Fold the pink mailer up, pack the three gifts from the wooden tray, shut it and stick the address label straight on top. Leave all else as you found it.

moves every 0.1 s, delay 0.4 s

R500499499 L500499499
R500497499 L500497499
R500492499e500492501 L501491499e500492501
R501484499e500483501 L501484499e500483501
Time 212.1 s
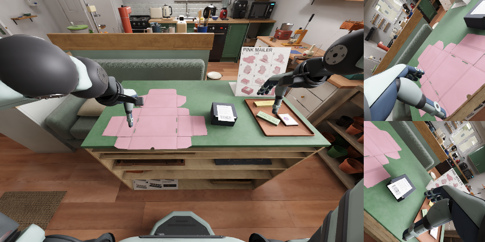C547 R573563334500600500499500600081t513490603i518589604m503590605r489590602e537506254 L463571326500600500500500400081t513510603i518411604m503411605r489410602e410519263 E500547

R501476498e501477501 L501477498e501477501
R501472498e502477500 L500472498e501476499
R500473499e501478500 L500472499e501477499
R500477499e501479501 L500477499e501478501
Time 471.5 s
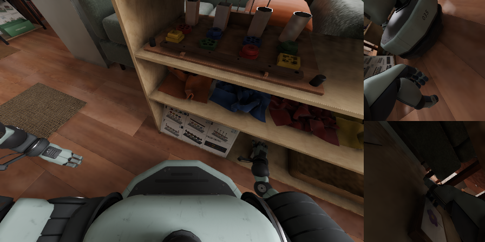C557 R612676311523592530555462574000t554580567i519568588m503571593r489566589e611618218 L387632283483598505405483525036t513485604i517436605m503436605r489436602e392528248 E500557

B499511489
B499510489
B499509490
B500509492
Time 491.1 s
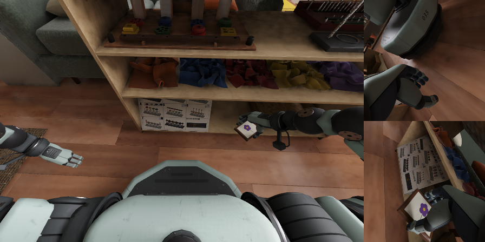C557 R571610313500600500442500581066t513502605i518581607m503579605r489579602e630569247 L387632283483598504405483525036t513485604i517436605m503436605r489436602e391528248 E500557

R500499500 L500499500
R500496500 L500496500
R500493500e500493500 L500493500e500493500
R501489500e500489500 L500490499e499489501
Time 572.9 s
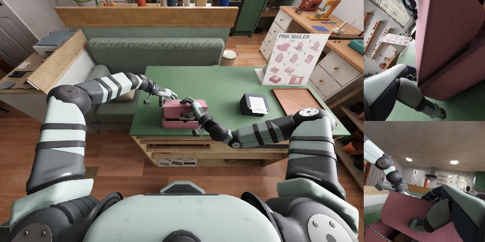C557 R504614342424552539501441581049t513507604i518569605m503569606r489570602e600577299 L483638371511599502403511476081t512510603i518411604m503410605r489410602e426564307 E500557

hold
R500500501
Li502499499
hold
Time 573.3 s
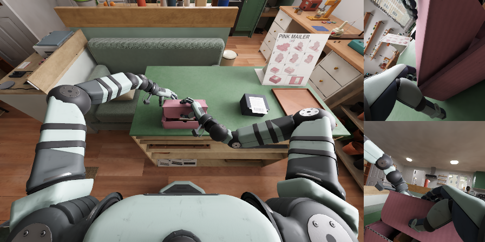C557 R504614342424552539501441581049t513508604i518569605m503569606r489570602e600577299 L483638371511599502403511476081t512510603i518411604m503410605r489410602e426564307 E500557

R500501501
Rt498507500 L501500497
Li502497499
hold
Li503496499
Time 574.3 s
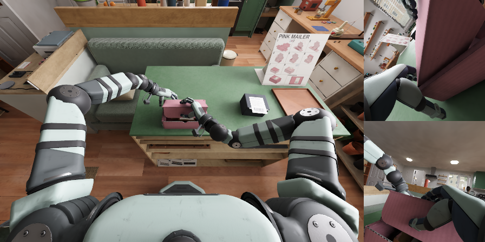C557 R504614342424552539501441581047t512509605i518569605m503569606r489570602e600577299 L483638371510599502403511476081t512510603i518411604m503410605r489410602e426564307 E500557

hold
Li501500500
hold
Li501501500
Rt499506499
hold
hold
hold
Rt499505500
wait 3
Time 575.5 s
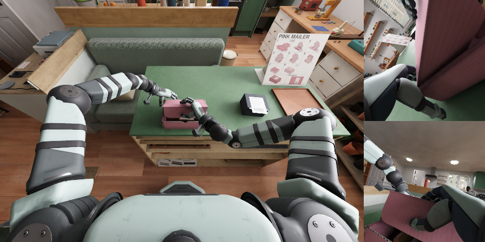C557 R504614342424552539501441581047t513510604i518569605m503569606r489570602e600577299 L484638371510599502403511477081t512510603i518413604m503410605r489410602e426564307 E500557

Li501501500
Li501502500
Li501503501
Rt499504500 Li501505502
Li501505502
Li501505501
R500507499506499501500 L500500498500500501500
R500515496513498501500
R501518493513499501500 L500500498500500500500i501503501
R500515493 L500500498500500500500i501503501
R499510494497500501500t498504500 Li501504501
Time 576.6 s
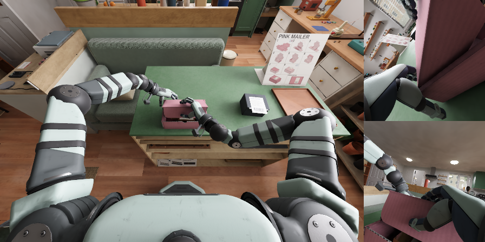C557 R504614342424552539501441581047t513509604i518569605m503569606r489570602e600577299 L484638371510599502403511477081t512510603i518417606m503410605r489410602e426564307 E500557

R499505495488499501500
R499502496482499501500e509478498 Li500502501
R499502496480499500500
R500501496480500500500t500501500r500497500
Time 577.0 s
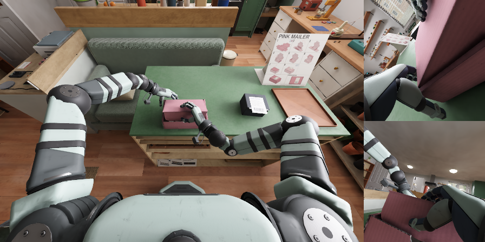C557 R505620340424547545500431573047t513509604i518569605m503569606r489570602e597587299 L484638371510599502404510476081t512510603i518420606m503410605r489410602e426564307 E500557

R500502495480500499500t501498500r500497500 Li500498499
R500502495480500499500t501497500r500496500 Li501497499
R500504494480500500500t501497500 Li501495498
R500506494479500500500t501498500r499495500 Li500495499
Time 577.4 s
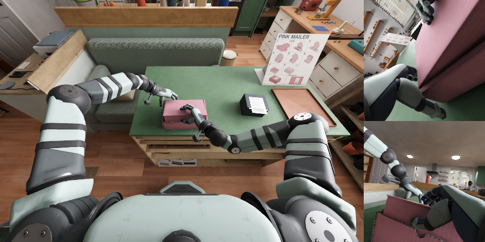C557 R504622338423555533500449586044t511512604i518569605m503569606r490572602e600580298 L484638370510599502404510476081t512510603i517421607m503410605r489410602e425564307 E500557

R500508494479500499500 L500499499i500494498
R501507496485500499500r499496500 Li500494499
hold
hold
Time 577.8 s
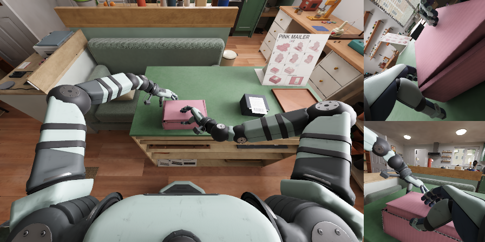C557 R504623336423562517500474597046t512510604i518569605m503569606r490572602e601566297 L484638370510600502403510476081t512510603i518419606m503410605r489410602e426564307 E500557

hold
R500499498r498497500
R500493499r497498500
R500488500499500500500
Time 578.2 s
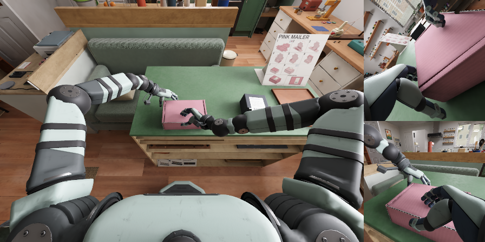C557 R504625334423564504500493600047t513510604i518569605m503569606r491570602e600558297 L484638370510599502403510476081t512510603i518411604m503410605r489410602e426564307 E500557

R500485500r500501500
R500488499r501502500
hold
hold
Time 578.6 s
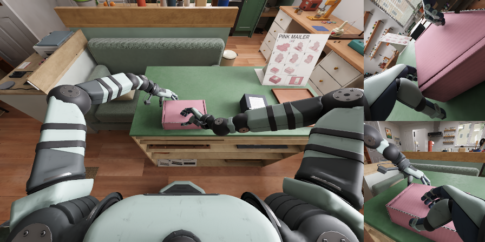C557 R504623334423564504500494600047t513510604i518569605m503569606r489568602e600557297 L484638370510600502403510476081t512510603i518411604m503410605r489410602e426564307 E500557

Rr500501500
hold
hold
R499499499
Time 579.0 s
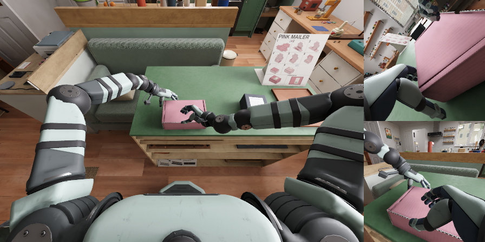C557 R504619334423564503500495600047t513509604i518569605m503569606r489569602e600553295 L484638370510599502403510476081t512510603i518411604m503410605r489410602e425564307 E500557

R498499498 L499498498
hold
L499499498
R500499499
Li500499500
hold
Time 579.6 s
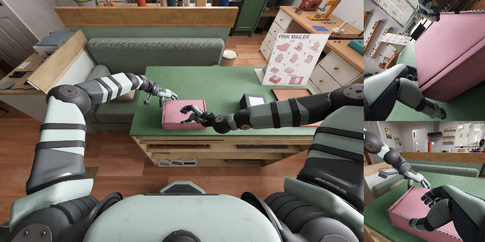C557 R504619334423564503500495600047t513509604i518569605m503569606r489570602e599553296 L484638370510599502403510476081t512510603i518411604m503410605r489410602e425564307 E500557

hold
hold
hold
hold
Li500499500
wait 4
Li499499500
hold
hold
Li501500500
Li501500500
hold
hold
hold
Li500498499
hold
hold
Li501497499
Li501496499
hold
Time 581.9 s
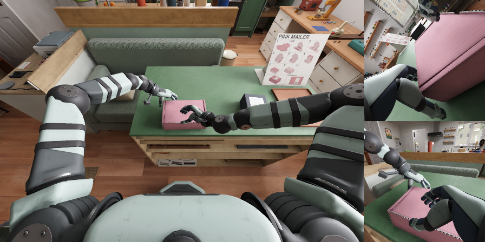C557 R504619334423564503500495600047t513509604i518569605m503569606r489570602e599553296 L483638370510600502403510476081t512510603i517413605m503410605r489410602e425564307 E500557

Li500497499
hold
hold
Li500501500
Li500502501
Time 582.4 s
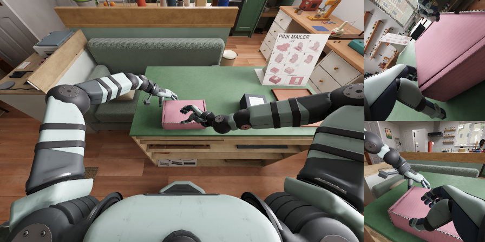C557 R504619334423564503500495600047t513509604i518569605m503569606r489570602e599553296 L483638370510600502403510476081t512510603i518409604m503410605r489410602e425564307 E500557

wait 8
Li500501500
hold
hold
Ri500501500 Li500499500
Rt500497501i500504501m500502500r500499500
Rt500491500i501508501m500507500r500486495
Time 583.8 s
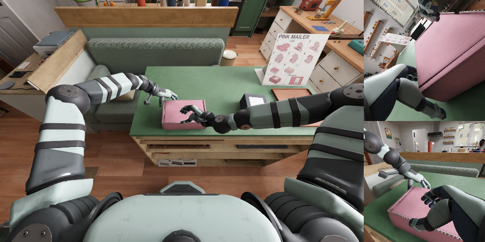C557 R504619334423564503500495600047t513509604i518569605m503569606r489570602e599553296 L483638370510600502403510476081t512510603i518412604m503410605r489410602e425564307 E500557

Rt500485500i502515500m501514500r501471482
Rt500483498i502514499m502517500r502466463
Rm502514499r502477462
Ri501506498
Ri500503499
